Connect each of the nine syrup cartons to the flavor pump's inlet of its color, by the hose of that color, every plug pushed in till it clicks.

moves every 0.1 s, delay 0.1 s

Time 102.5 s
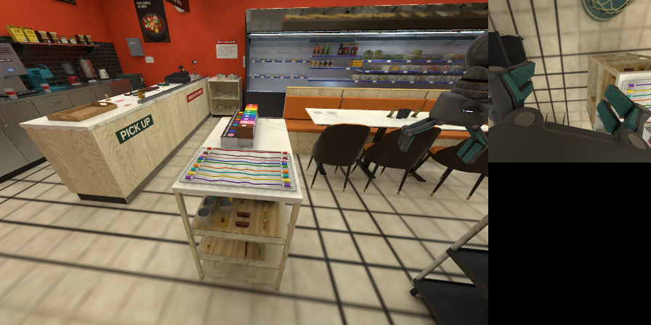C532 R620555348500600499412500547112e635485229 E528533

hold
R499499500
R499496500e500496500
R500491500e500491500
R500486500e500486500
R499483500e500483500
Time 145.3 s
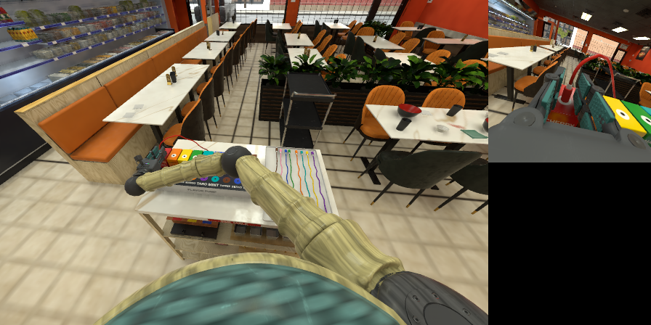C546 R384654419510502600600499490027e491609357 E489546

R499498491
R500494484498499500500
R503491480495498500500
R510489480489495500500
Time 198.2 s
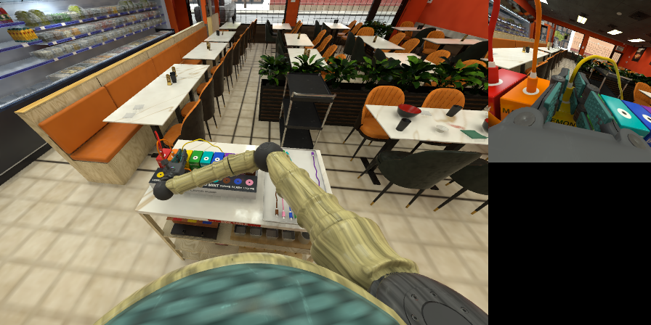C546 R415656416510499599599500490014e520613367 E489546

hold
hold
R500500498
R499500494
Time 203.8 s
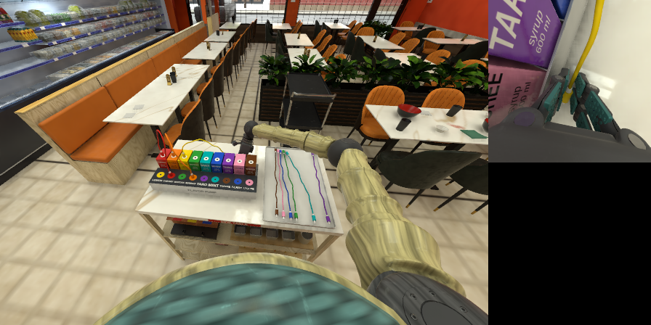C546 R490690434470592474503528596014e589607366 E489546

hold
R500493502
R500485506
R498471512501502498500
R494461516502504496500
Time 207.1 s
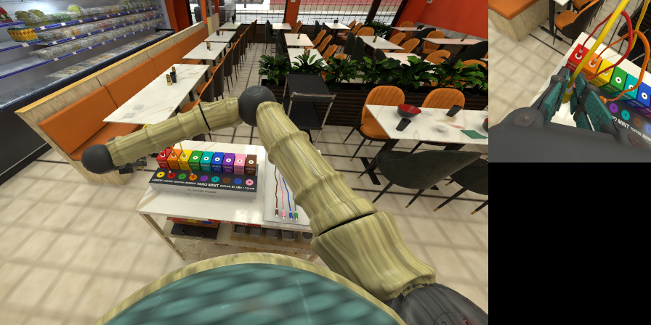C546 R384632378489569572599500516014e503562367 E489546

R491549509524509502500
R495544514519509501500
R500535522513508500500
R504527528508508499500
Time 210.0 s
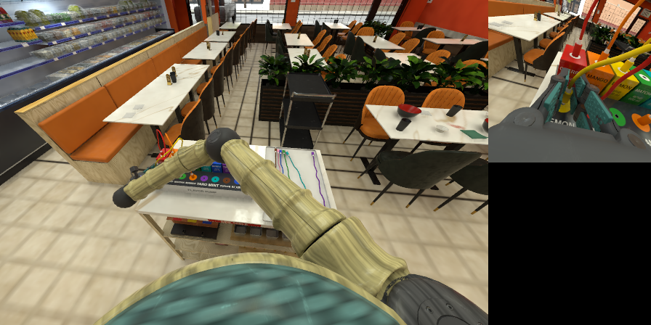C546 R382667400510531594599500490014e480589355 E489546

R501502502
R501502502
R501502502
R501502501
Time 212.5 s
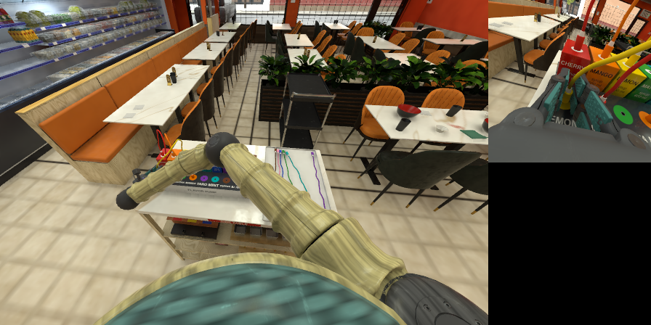C545 R382671401509530595599501490014e479592355 E489546

R501512501
R501507501
R501503501
R501502501
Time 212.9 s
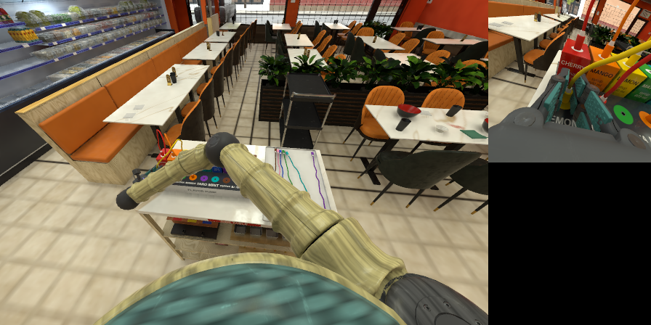C546 R382671401509530595600501490014e479592355 E489546

R501501500
hold
hold
R501501500500500499513
hold
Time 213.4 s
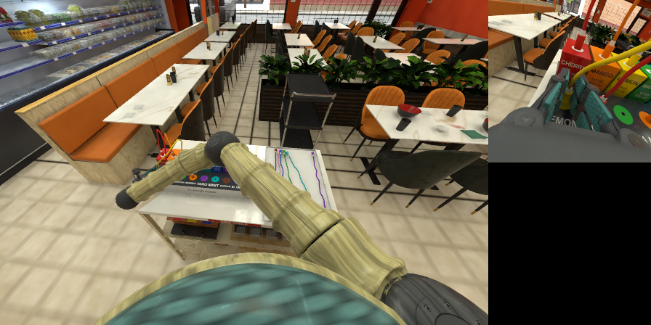C546 R382671401509531595600500490014e480592355 E489546

hold
hold
R500499497
R499497493
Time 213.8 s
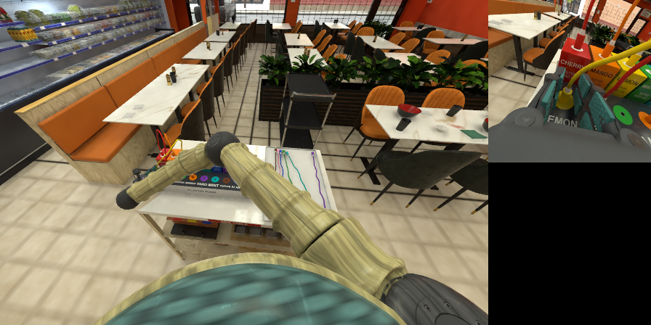C546 R383671401510531595600500490027e480592355 E489546

R499494487
R499491480
R501489473
R503489466
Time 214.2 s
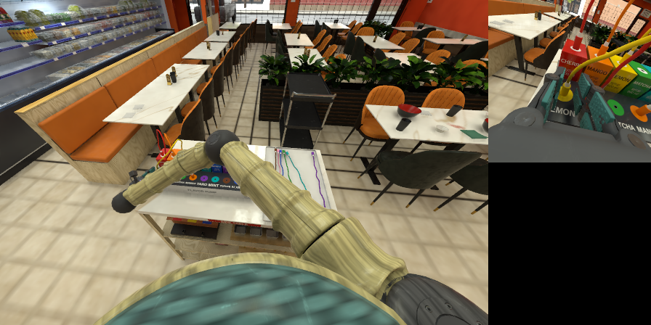C546 R382669394509531595600500490027e480590355 E489546

R510491466
R519494470
R532498477
R543501485499501500500e526492516
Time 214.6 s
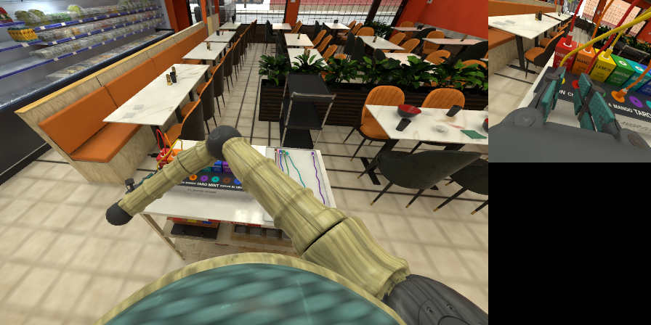C546 R388665380509531595600500491027e482587356 E489546

R551502491
R556503495499501500500
R558503496499501500500
R559503496499501500500
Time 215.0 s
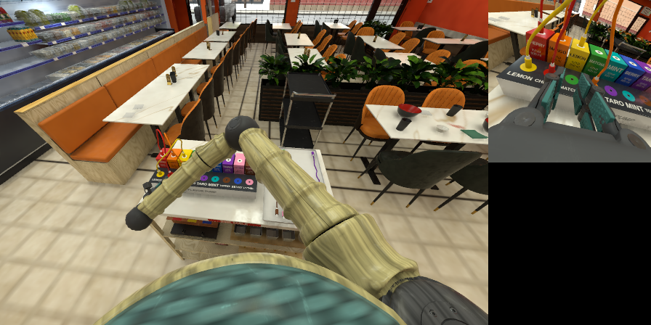C546 R410665376509533594600500491027e495583364 E489546

R559502497499501500500e543493516
R559502498e542491514
R559501499e541490512
R558500500
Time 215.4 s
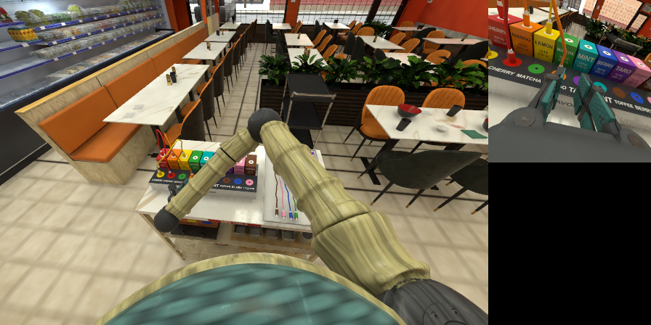C546 R435667374508534594600500491027e513580371 E489546

R558498501
R559498501
R559497501
R558497502e545485504
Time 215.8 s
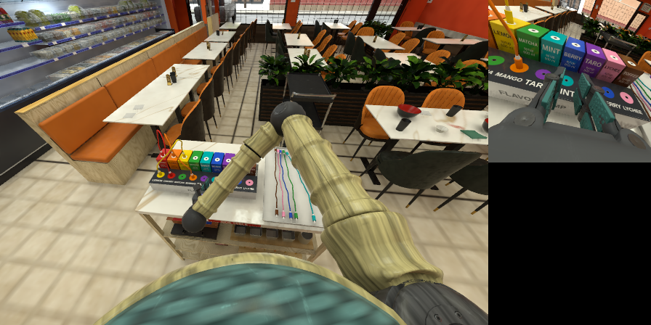C546 R460666374509534594600500491027e533577375 E489546

R558497502e545484502
R558496502499501500500e550484500
R558497502496501500500e555483497
R560497503492501500500e564477493
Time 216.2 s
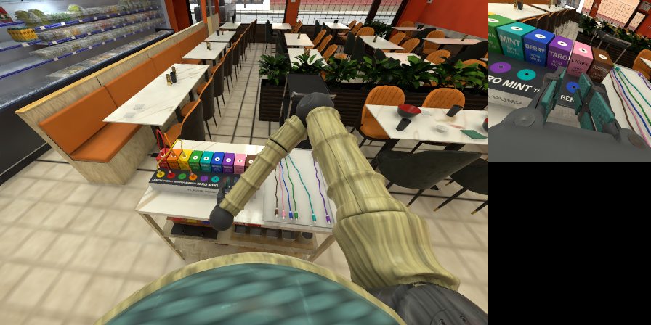C546 R485664375509535593600500491027e553570376 E489546

R558500502486501501500e574473487
R556502502480501502500e584468479
R553505500476500502500e586469470
R552510496474500502500e584472464
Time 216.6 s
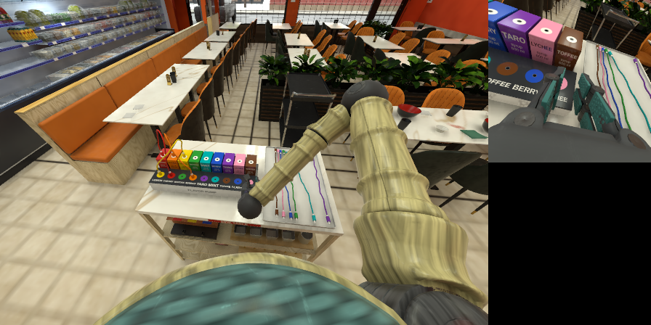C546 R509665376508556583599500490027e584559371 E489546

R550514490472500503500e580477458
R546516481472500503500e569482458
R542516473474501503500
R539513465476501502500
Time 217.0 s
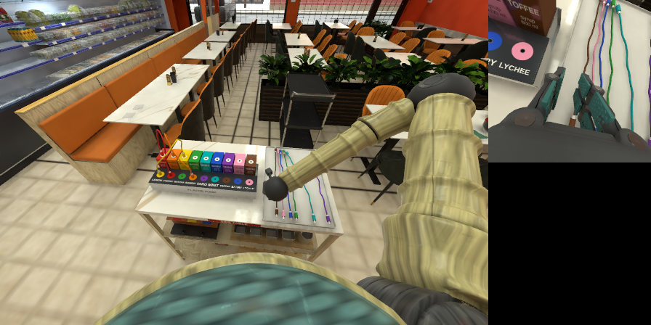C546 R530671370505584554600500490027e617549354 E489546

R537510460477500502500
R538507457477500502500
R538504458477500501500
R535503463480500501500
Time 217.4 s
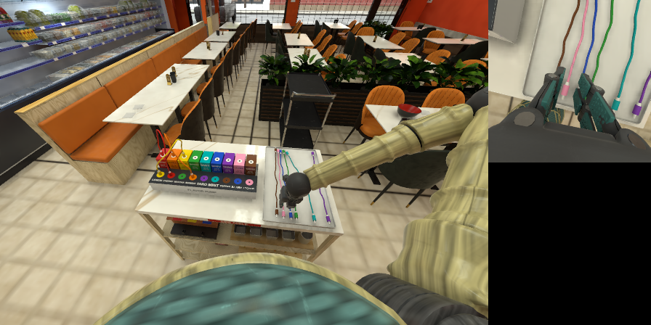C546 R547675353502597524599501490027e638545337 E489546

R529502469483501501500
R520501477487501500500
R513501486492500499500
R506501494496500499500
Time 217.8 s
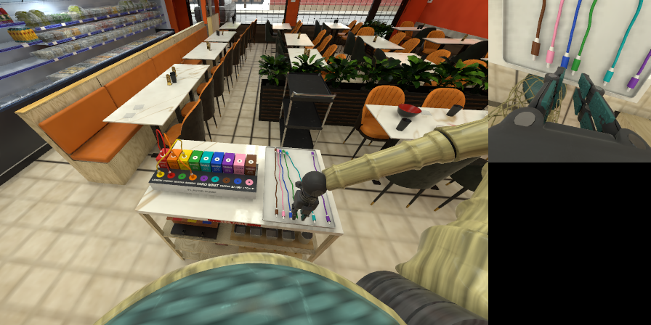C546 R557675341499600502599501489027e651544323 E489546

R502500499
hold
hold
R501502506501500499486
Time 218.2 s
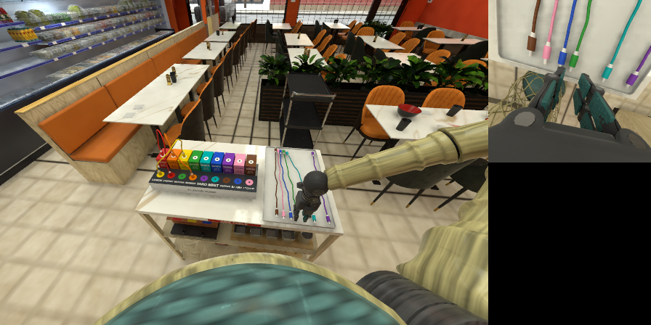C546 R559676340500600500599500489027e652544321 E489546

R502506514503500499500
R503510525506501499500
R504513533508501499500
R503516532508501499500
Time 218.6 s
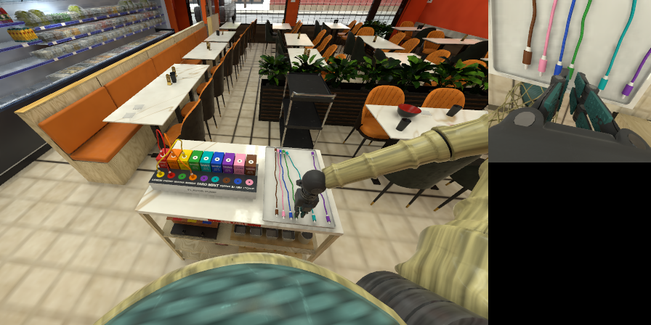C546 R560679348501600506599500488013e650544324 E489546

R502517525506500500500
R501516514504500500500
R501514506
R500510501
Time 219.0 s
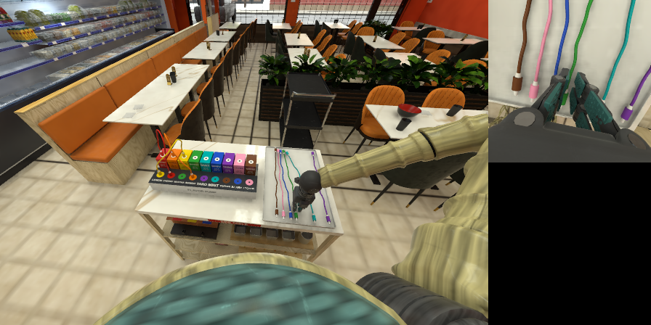C546 R561686357502599513599500488013e647548329 E489546

R500506500501500500524
R499502500
hold
hold
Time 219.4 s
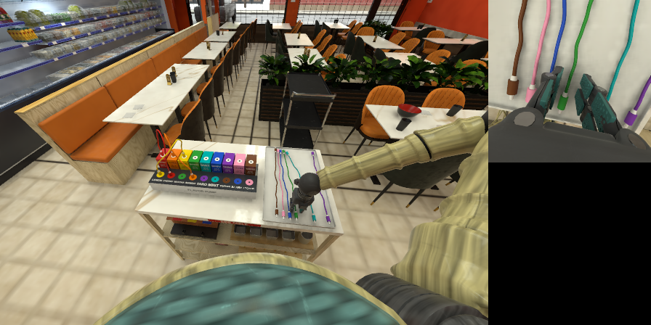C546 R561689357502599514599500488038e646550330 E489546

R500500499500500500487
hold
R501500499499500500500
R500500495496500500500
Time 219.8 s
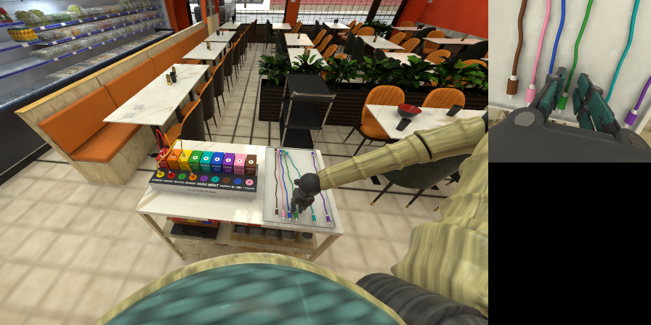C546 R561689357502599514599500488024e646550330 E489546

R498501491492500501500
R497501489491500501500
R498501490492500501500
R499503494494500501500
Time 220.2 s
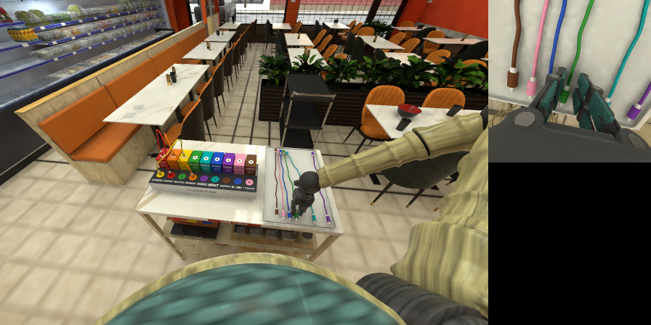C546 R561689353501600503599500488024e645548331 E489546

R500505498498500500476
R499504500
R498502500500500500500
hold
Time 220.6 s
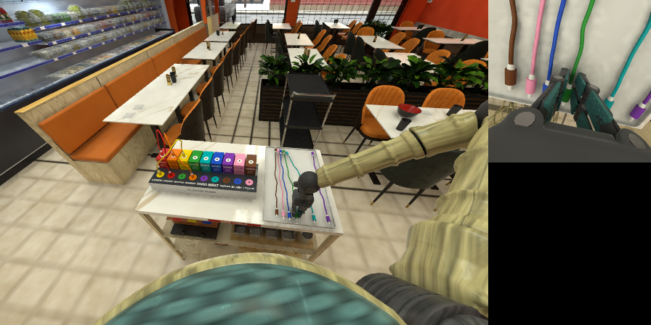C546 R560691353500600500599500488015e643548333 E489546

hold
hold
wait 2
R500494501
R499486503502500500500
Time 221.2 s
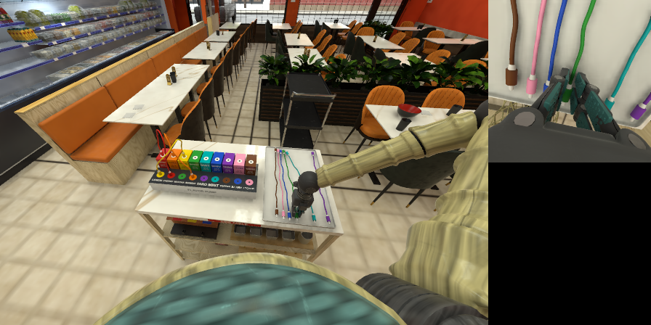C546 R560691353500600500599500488014e643548333 E489546

R496476508506500499500
R492469514511500498500
R487465523519500497500e506494492
R483464530526499497500
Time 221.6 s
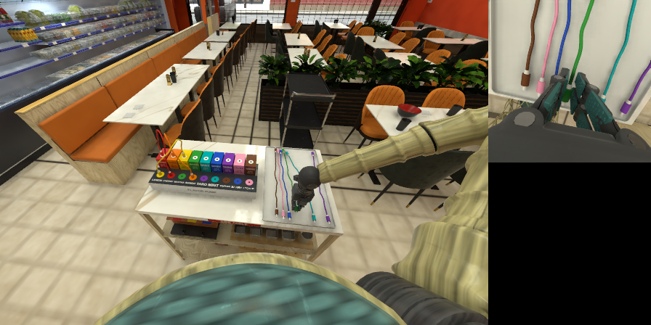C546 R558680358502599512599500488014e645544329 E489546

R480464536532498497500
R478466538535497497500
R476466539536495497500
R475466538536492498500
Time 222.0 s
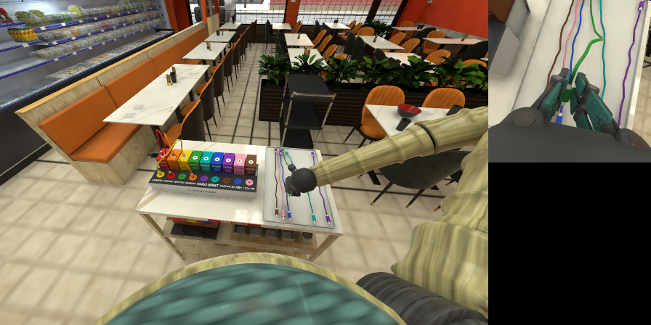C546 R550665373505583555600500491014e644545331 E489546

R475465538536490499500
R474466535535488501500
R470470532532487502500
R464476528527487502500
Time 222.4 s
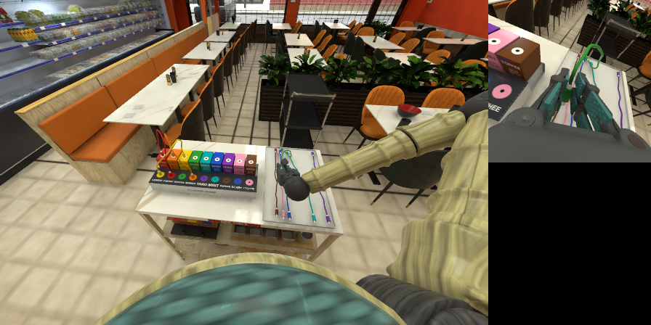C546 R539650389494546588600501506014e639550338 E489546

R455484523520488502500
R448490518514489502500e463506532
R443494514509491502500e454504535
R440497512506493501500e449504535
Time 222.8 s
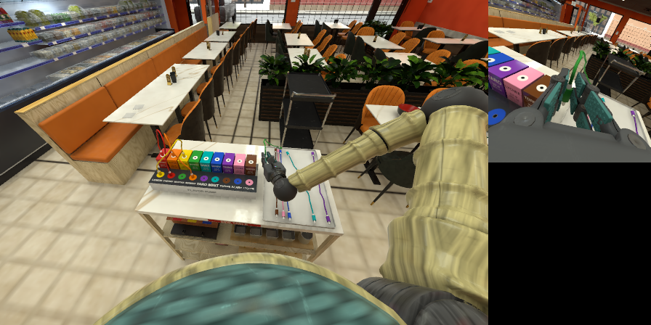C546 R520644398478521595597500523014e627554349 E489546

R440499511504496501500e447508533
R439499510503499501500e442508532
R440498510504502501500
R439499511504504501500
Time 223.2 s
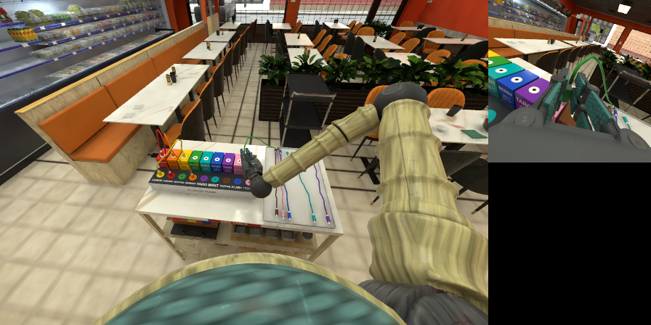C546 R494643403474515595596500526014e604557363 E489546

R440500511504507501500
R442500510504509500500
R441501510504511500500e428520516
R441502511504512500500e427521511
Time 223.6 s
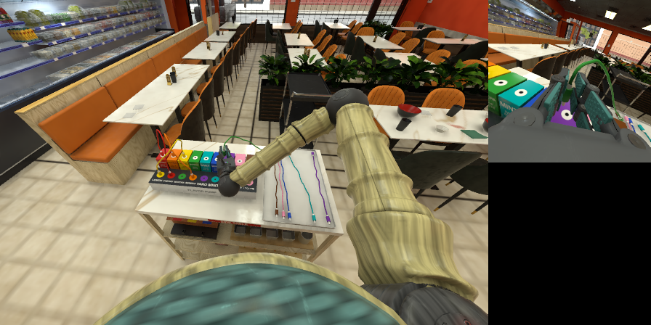C546 R469643408485509598599500515014e575565373 E489546

R441504510504512500500
R443506509504511500500
R450506509503509500500
R457507508503508500500
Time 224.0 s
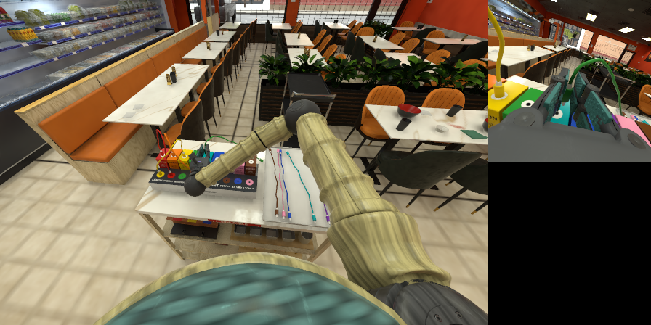C546 R444645413502503600600500498014e545576376 E489546

R466507505502506500500
R476507503501503500500
R486504502500501500500
R493503501
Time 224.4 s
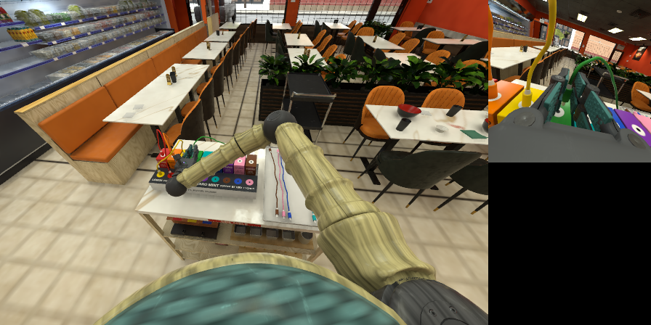C546 R431648415510501599599500490014e527584374 E489546

hold
R499500500
hold
hold
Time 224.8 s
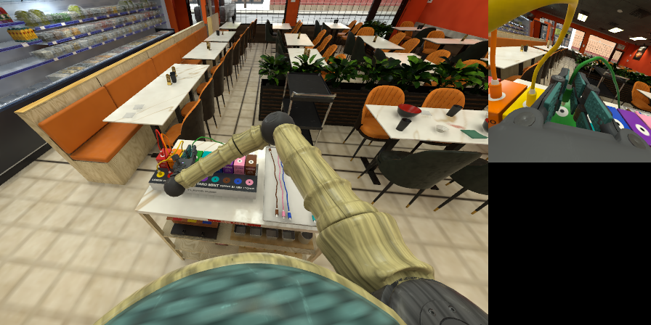C546 R429648415510501600600500490014e525585374 E489546

R501503500
R501506499499500500500
R501506499
R501505499
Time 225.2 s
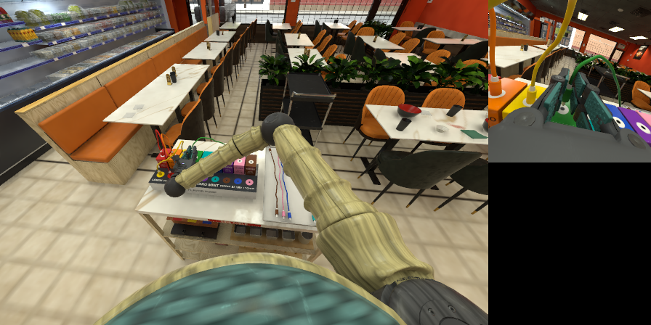C546 R429650415510502599600500490014e525586373 E489546

R500507500
R500508500
R500509500
R500509500e496502499
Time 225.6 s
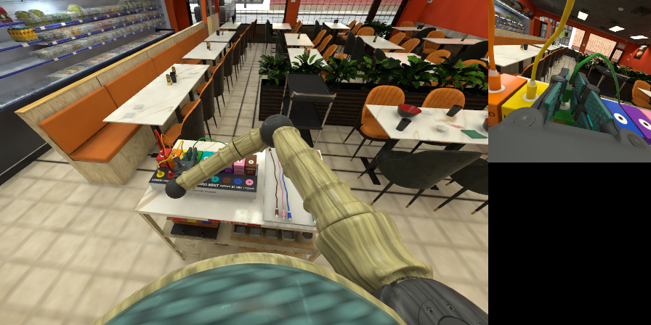C546 R430652415510502599600500490014e525587373 E489546

R500508500
hold
hold
hold
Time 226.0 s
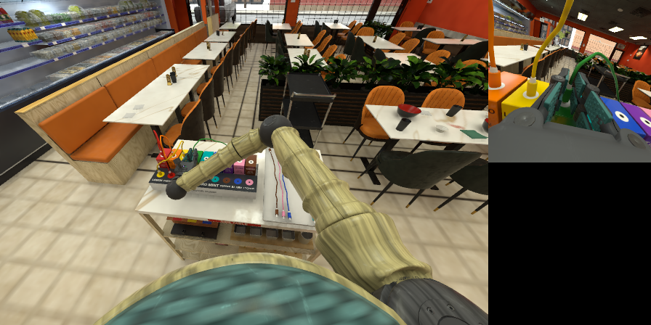C546 R430653415510501600600500490014e524588373 E489546

R500509501
R500513501
R500515501
R500517501
hold
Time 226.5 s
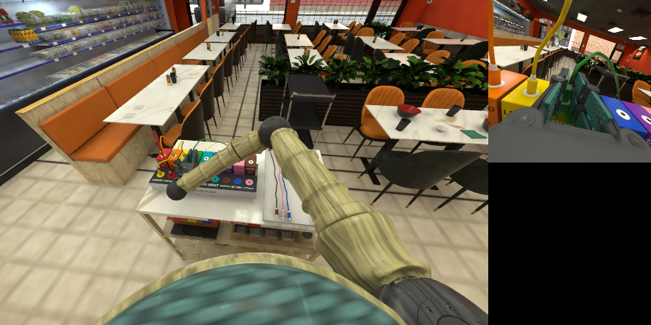C545 R429655415510500599599501490014e523589374 E489546

hold
R500508502
R500503502
hold
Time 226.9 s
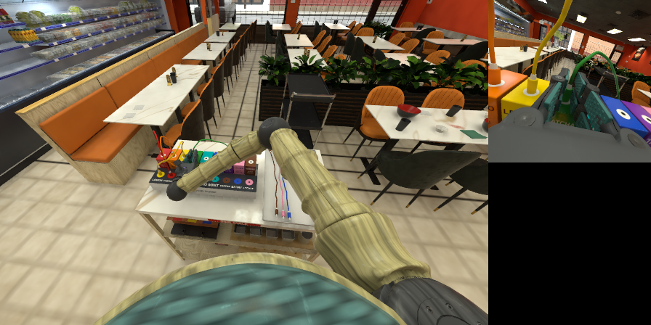C545 R429655415510500599599500490014e523589374 E489546

R500502501
hold
hold
hold
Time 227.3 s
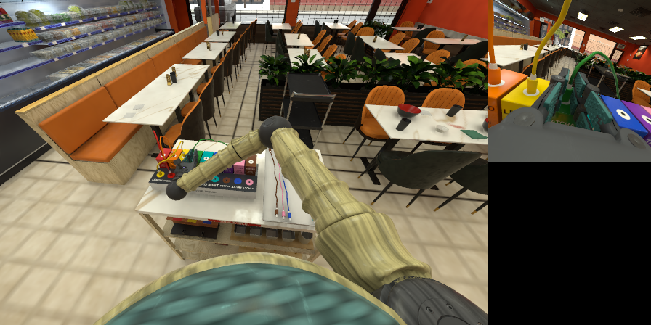C546 R430655415510501599600500490014e524589373 E489546

hold
R500500500500500500500
hold
hold
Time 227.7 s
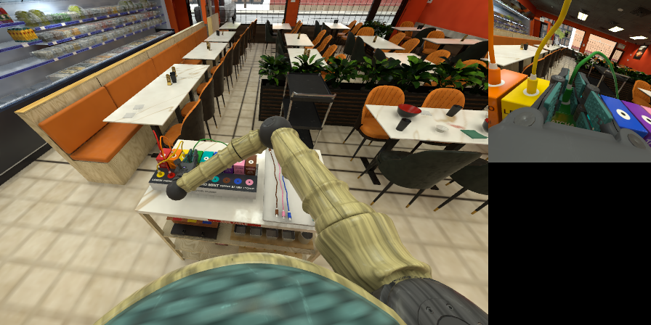C546 R430655415510502599600500490014e524589373 E489546

hold
R500500500500500500513
hold
hold
hold
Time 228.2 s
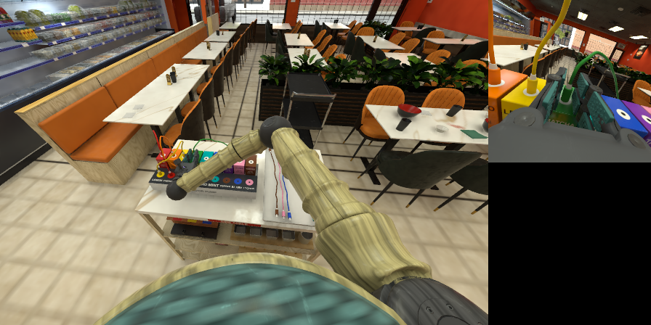C546 R430655414510502599600501490028e524589373 E489546

hold
R499501497
R499501493
R500498487499499499500
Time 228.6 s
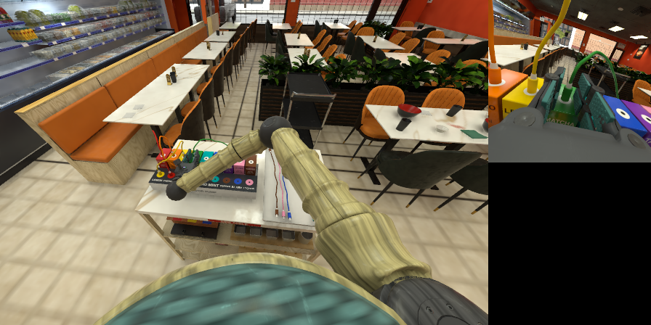C546 R430655414510502599600501490027e524589373 E489546

R501494481497498499500
R506489479492497500500
R512486481486497500500
R520483487480497500500
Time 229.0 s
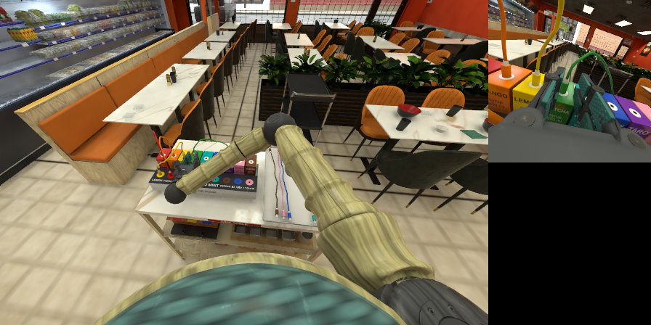C546 R431652406506511599600499494027e527586374 E489546

R526482492476497500500
R532484499474497500500
R535486505473497499500
R538490512474495498500
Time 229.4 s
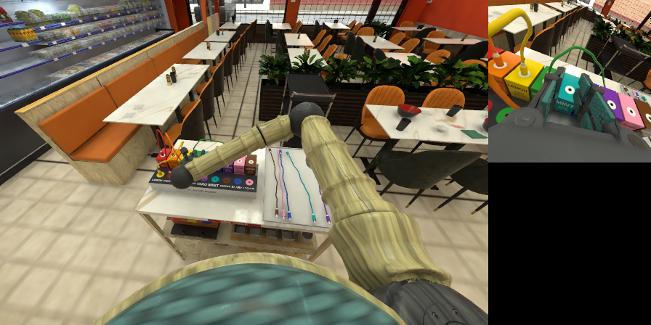C546 R443645403502544590600497499028e548578376 E489546

R540495517475493497500
R543499521475491496500
R545501524475488496500
R545501524475484496500
